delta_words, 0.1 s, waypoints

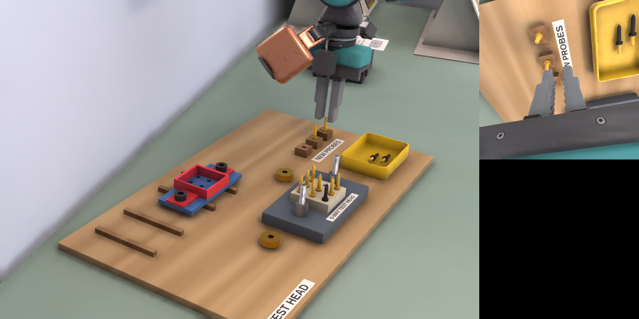R 169 496 1134, -3 100 -7, 85 -1 -52, 12. Camera 575, 2 46 89, 100 -5 0

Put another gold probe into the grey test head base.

R left 14 down 2 away 9 tipaway 3 tipright 2
